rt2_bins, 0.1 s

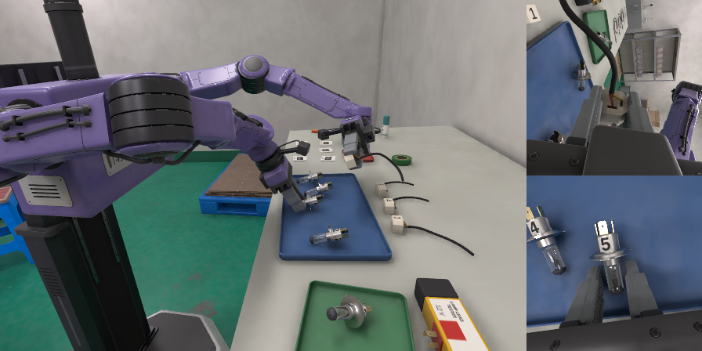R 491 96 23, 45 14 -88, 11 -99 -11, 28. L 618 100 142, -11 -97 -22, -33 -17 93, 29. Camera 571 -573 382, -22 90 -38, 97 21 -7

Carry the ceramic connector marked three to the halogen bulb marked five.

0 128 128 128 128 128 128 255 128 128 128 128 128 128 251
